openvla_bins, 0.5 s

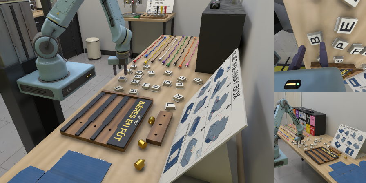R -68 -99 1043, 4 87 50, 100 1 -8, 42. Base. Camera 473, -4 -87 -49

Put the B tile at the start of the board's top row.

129 130 130 129 130 128 149 128 128 128
